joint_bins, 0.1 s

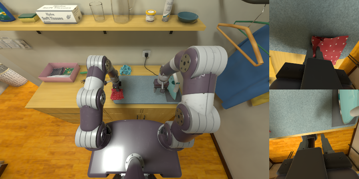R joints -1 11 25 111 -1 33 -1, 392 -187 1071, 0 0 -100, 3 -100 0, 46. L joints -3 53 10 90 1 28 -88, 492 167 926, -3 0 -100, -100 0 3, 13. Torso joints 816. Base. Head 0 57. Camera 13 0 1679, 54 0 -84, 0 -100 0

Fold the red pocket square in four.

128 128 128 128 128 128 128 125 128 128 128 128 128 128 128 20 128 128 128 128 128 128
